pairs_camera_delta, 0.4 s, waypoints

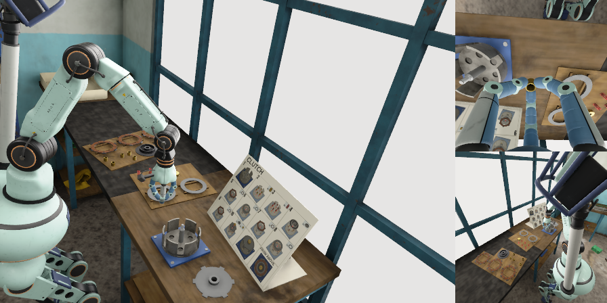R -243 172 1285, -16 86 48, -15 -50 85, 13, tips 0 -15 146, 12 7 146, -13 7 146. Base. Camera 922, 15 -87 -48

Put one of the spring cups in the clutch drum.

position x=+84 y=+62 z=-108 rotation rx=-1.0 ry=+2.8 rz=+1.3 grip=-13 thumb thumb_x=+0 thumb_y=+8 thumb_z=-4 index index_x=-9 index_y=-7 index_z=-5 middle middle_x=+11 middle_y=-5 middle_z=-5 | base forward=+0 left=+0 turn_left=+0.0
